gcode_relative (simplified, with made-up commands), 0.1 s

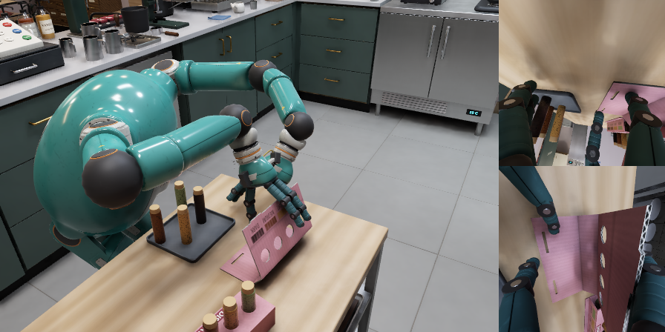R 485 -297 916, 38 -21 -90, 78 -45 43, 126, tips 0 -74 146, 12 77 145, -12 73 147. L 428 -204 866, -43 -48 -77, 83 -55 -12, 126, tips 0 75 146, 12 -74 147, -12 -74 147. Base. Camera 540 -1023 1491, -13 85 -52, 99 13 -3

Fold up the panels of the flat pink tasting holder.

T1 G91 G1 X-0.4 Y-3.4 Z9.8 A1.0 B2.4 C0.0 S114.4
T1 M100 (middle) 0.0 -2.0 -0.1
T2 G91 G1 X0.4 Y0.7 Z-0.2 A-0.8 B0.0 C0.0 S116.8
